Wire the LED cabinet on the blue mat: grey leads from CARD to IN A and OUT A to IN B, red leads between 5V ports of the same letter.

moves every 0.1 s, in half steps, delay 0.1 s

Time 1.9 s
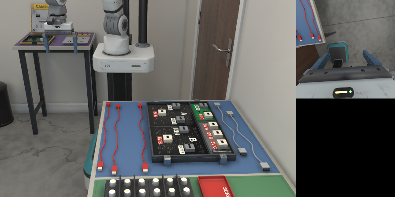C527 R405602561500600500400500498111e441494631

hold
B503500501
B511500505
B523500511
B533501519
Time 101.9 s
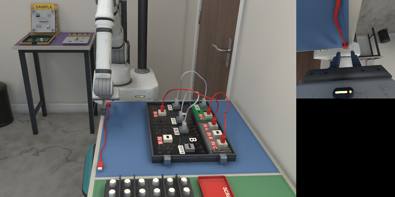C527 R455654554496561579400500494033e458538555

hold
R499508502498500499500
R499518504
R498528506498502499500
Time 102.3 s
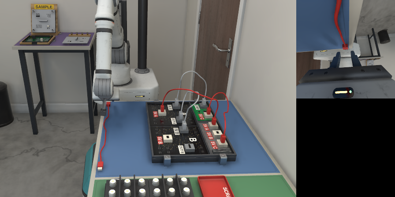C527 R455655554496562578400501494033e458538555

R500530506
R500524506497500501500
R501516504
R499508502
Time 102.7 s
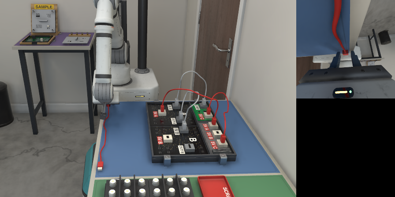C527 R454660555496563578400500495033e458540552

hold
R499504502501500498467
hold
hold
hold
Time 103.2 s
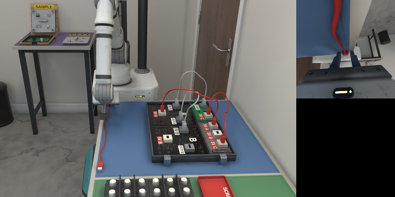C527 R454660555496562578400500494026e458540552

hold
R504504501
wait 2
R504494499
R508480496
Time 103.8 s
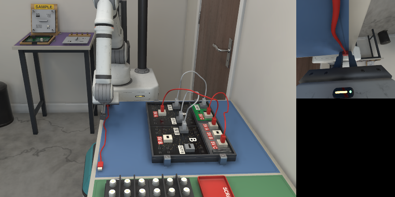C527 R454660555495562578400500494017e458541552

R519450485499500497500
R536426471495496494500
R556416455490486486500
R568418442486478477500
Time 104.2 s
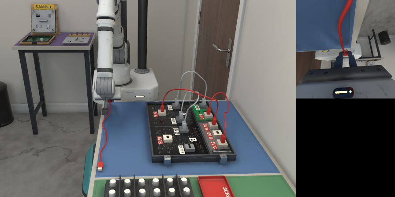C527 R458652552496564577400502494017e460536558

R575424433483474467500
R578432430480472464500
R579438428476470461500
R582442425476470463500
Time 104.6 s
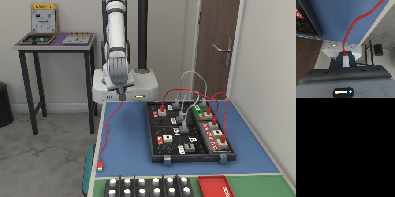C527 R473636539497573568405519475017e465530567

R583448423476472463500
R583452421476474463500
R584456419476474463500
R585458415473474464500
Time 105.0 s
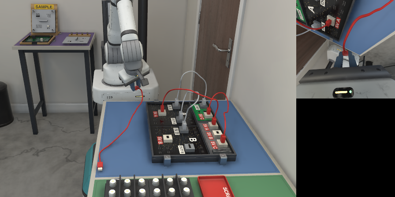C527 R489625523505584555420536452017e469529570

R586462414473474464500
R586466414471474464500
R586470414471476466500
R590474413471476466500
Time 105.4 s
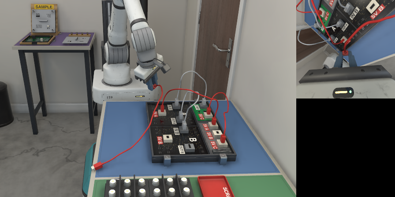C527 R507617506517590540441542431017e473531566

R594480414470476468500
R596488415468476467500
R598496421468476469500
R600504428470478470500
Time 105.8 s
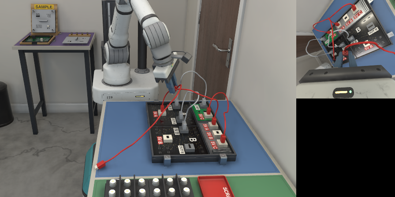C527 R526612488532591526464537414017e478537559

R599520443471478472500
R596534461470480474500
R590552486472480477500
R584566507472480477500
